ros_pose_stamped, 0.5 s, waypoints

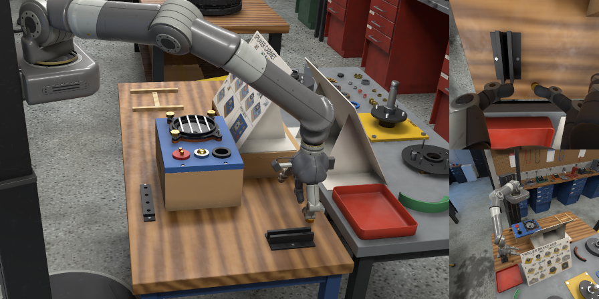R 566 -492 876, 1 2 -100, 36 93 3, 36, tips 0 -30 158, 30 125 157, 0 29 160, -30 124 157. Base. Camera -259 -1435 1694, 46 76 -47, 87 -50 5
pose: {position: {x: 0.5663, y: -0.4922, z: 0.8764}, orientation: {x: 0.181, y: 0.983, z: 0.012, w: 0.002}}
gripper: {position: 0.0357}
thumb: {thumb_x: 0.0000, thumb_y: -0.0305, thumb_z: 0.1576}
index: {index_x: 0.0303, index_y: 0.1250, index_z: 0.1566}
middle: {middle_x: 0.0000, middle_y: 0.0285, middle_z: 0.1600}
ring: {ring_x: -0.0303, ring_y: 0.1240, ring_z: 0.1575}
base: {forward: 0.0000, left: 0.0000, turn_left: 0.000}

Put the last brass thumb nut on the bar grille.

pose: {position: {x: 0.5628, y: -0.4943, z: 0.8770}, orientation: {x: 0.186, y: 0.982, z: 0.014, w: 0.004}}
gripper: {position: 0.0356}
thumb: {thumb_x: 0.0000, thumb_y: -0.0303, thumb_z: 0.1578}
index: {index_x: 0.0303, index_y: 0.1243, index_z: 0.1564}
middle: {middle_x: 0.0000, middle_y: 0.0281, middle_z: 0.1599}
ring: {ring_x: -0.0303, ring_y: 0.1236, ring_z: 0.1578}
base: {forward: 0.0296, left: 0.0008, turn_left: 0.057}
